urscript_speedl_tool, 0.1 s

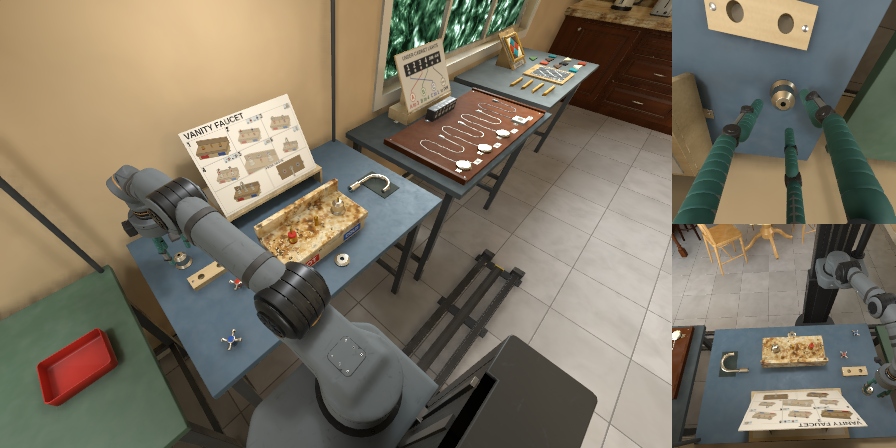R -522 733 546, -10 99 8, 11 9 -99, 66. Base. Camera 807, 0 74 67, 100 0 0

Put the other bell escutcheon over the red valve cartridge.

speedl(in_tool([0.000, 0.000, 0.000, 0.00, 0.00, 0.00]), a=5)
rq_move(124)
set_base([0.000, 0.000, 0.00])
